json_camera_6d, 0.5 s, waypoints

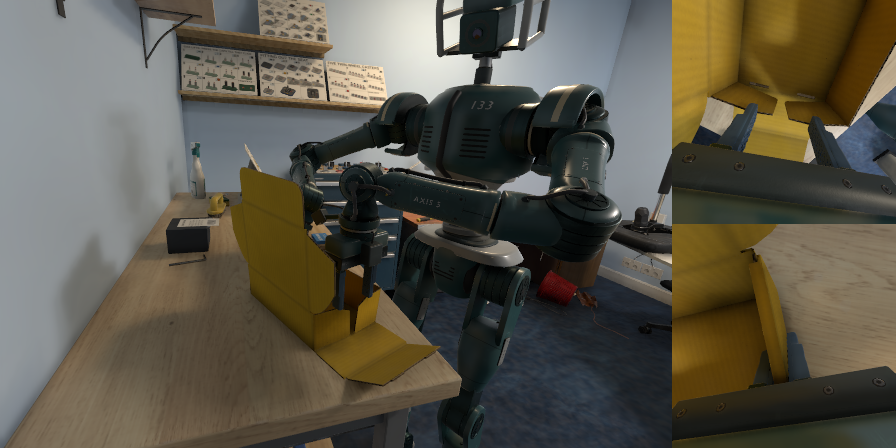R -143 133 791, -37 93 1, -64 -26 73, 10. L 32 131 597, -5 95 30, 76 -16 63, 63. Base. Camera 1267, 5 -95 -29
{"right": {"position": [-0.143, 0.133, 0.791], "rotation": [-0.677, -0.263, -0.687, -0.637, -0.257, 0.727], "gripper": 0.010}, "left": {"position": [0.032, 0.131, 0.597], "rotation": [-0.646, -0.263, 0.716, 0.761, -0.157, 0.629], "gripper": 0.063}, "base": [0.000, 0.000, 0.000]}

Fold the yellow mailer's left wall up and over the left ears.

{"right": {"position": [-0.145, 0.142, 0.793], "rotation": [-0.672, -0.279, -0.686, -0.634, -0.262, 0.728], "gripper": 0.009}, "left": {"position": [0.090, 0.129, 0.544], "rotation": [-0.979, -0.183, 0.092, 0.150, -0.335, 0.930], "gripper": 0.000}, "base": [0.000, 0.000, 0.001]}
